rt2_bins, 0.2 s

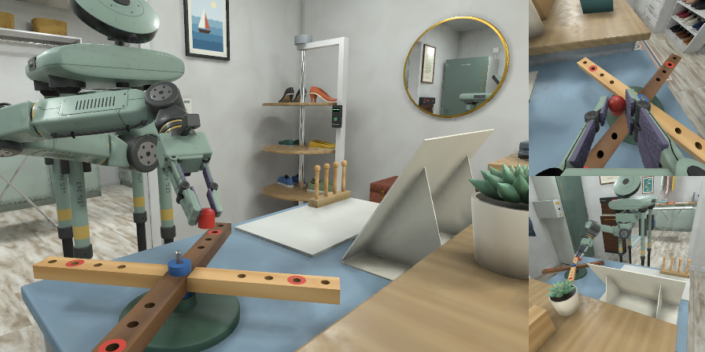R 766 -102 158, 73 -12 -67, -17 -99 0, 27. Base. Camera 1254 -393 315, -74 64 -19, 65 76 0

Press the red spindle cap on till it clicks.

0 137 96 131 127 127 114 255 128 128 128
